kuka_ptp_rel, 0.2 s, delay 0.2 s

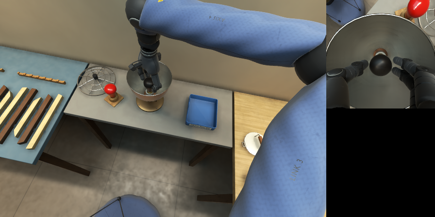R joints 115 20 -106 101 -79 21 128, 742 -4 161, 1 0 -100, 74 67 0, 63, tips 0 -44 177, 15 42 178, -15 42 178. Torso joints 537. Base. Camera 289 -118 779, 47 4 -88, 19 -98 6

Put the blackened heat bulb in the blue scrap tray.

PTP_REL {A1 1.12, A2 -0.26, A3 -1.56, A4 0.17, A5 1.51, A6 0.94, A7 12.54}
GRIP(63.8)
